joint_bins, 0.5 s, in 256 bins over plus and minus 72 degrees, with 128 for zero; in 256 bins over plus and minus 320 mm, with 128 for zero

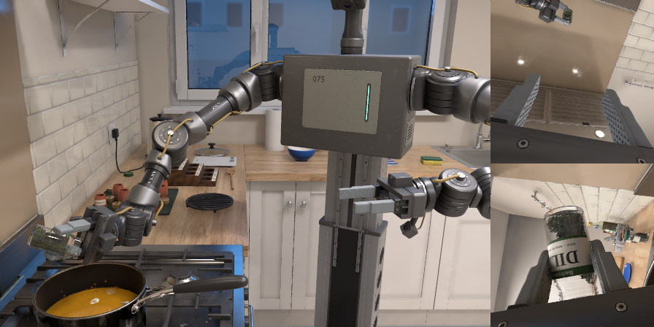R joints 67 24 -121 42 52 -26 -10, 838 -304 1137, 97 8 22, 24 -29 -93, 42. L joints 68 62 -101 124 21 -6 65, 531 157 1209, 60 -80 -4, 80 60 0, 70. Torso joints 899. Base. Camera 1336 366 1496, -85 -47 -26, -48 88 1

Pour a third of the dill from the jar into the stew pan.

130 135 126 148 137 121 115 76 128 128 128 128 128 128 128 162 128 128 128 128
